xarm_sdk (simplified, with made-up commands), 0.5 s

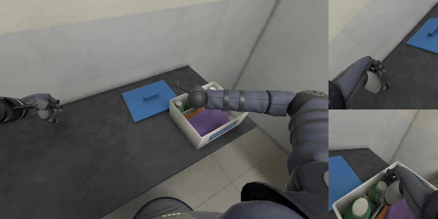R 568 -288 97, 35 4 -94, 62 -76 19, 43, tips 16 16 124, 21 75 125, 4 74 126, -12 72 121, -28 73 109. L 522 287 211, 13 -1 -99, -99 6 -13, 28, tips 15 -25 124, 21 -68 125, 4 -68 126, -12 -69 122, -28 -71 109. Base. Head -15 50. Camera 124 -20 607, 62 -17 -77, -26 -97 0
right.set_servo_cartesian([567.6, -288.5, 97.4, 168.5, -16.9, 42.2])
right.set_gripper_position(379)
right.move_thumb(15.6, 16.5, 124.3)
right.move_index(20.7, 75.0, 125.1)
right.move_middle(4.1, 73.6, 125.7)
right.move_ring(-12.1, 71.6, 121.3)
right.move_little(-28.1, 73.3, 109.0)
left.set_servo_cartesian([522.3, 286.5, 211.2, -172.4, 0.0, -93.4])
left.set_gripper_position(250)
left.move_thumb(14.9, -24.9, 124.1)
left.move_index(21.1, -68.1, 125.1)
left.move_middle(3.9, -68.3, 125.6)
left.move_ring(-12.4, -69.0, 121.9)
left.move_little(-27.6, -70.9, 109.5)
base.move(0.0, 0.0, 0.0)
head.move(-15.1, 50.0)

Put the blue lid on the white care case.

right.set_servo_cartesian([567.8, -288.6, 102.4, 168.5, -16.9, 42.2])
right.set_gripper_position(354)
right.move_thumb(14.9, 19.6, 124.1)
right.move_index(20.6, 73.6, 125.3)
right.move_middle(4.2, 74.4, 125.7)
right.move_ring(-12.1, 74.5, 121.3)
right.move_little(-27.1, 76.2, 109.1)
left.set_gripper_position(253)
left.move_thumb(14.6, -24.2, 124.8)
left.move_index(21.2, -68.2, 125.3)
left.move_ring(-12.4, -69.1, 121.8)
left.move_little(-28.0, -71.0, 109.6)
